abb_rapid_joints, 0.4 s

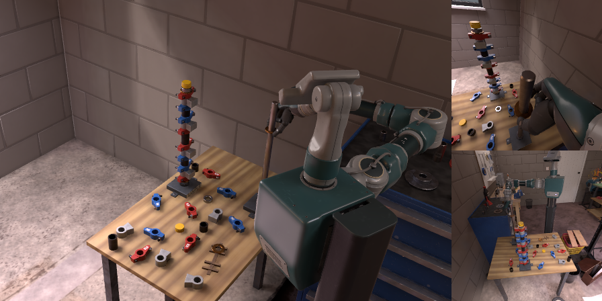R joints 107 79 -111 107 83 -39 56, 566 -293 359, 13 49 -86, 97 -25 1, 24, tips 14 19 124, 16 71 125, 6 45 62, -10 43 55, -22 42 51. Torso joints 748. Base. Camera -543 656 1248, 68 -47 -57, -53 -85 6
MoveAbsJ [107.2,79.2,-110.7,106.6,83.3,-39.2,55.7], vmax, fine, tool0;
g_MoveTo 24.1;
Set_thumb [13.7,18.7,123.8];
Set_index [15.9,71.0,125.2];
Set_middle [6.4,44.6,62.4];
Set_ring [-9.7,43.1,55.5];
Set_little [-22.1,41.6,50.6];
Set_torso [748.4];
Set_base [0.0,0.0,0.0];

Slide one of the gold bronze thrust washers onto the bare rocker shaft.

MoveAbsJ [94.5,76.7,-114.4,107.9,52.3,-29.7,87.6], vmax, fine, tool0;
g_MoveTo 8.6;
Set_thumb [14.9,33.4,121.0];
Set_index [16.9,58.2,122.2];
Set_ring [-9.9,42.9,55.7];
Set_little [-21.7,41.6,50.6];
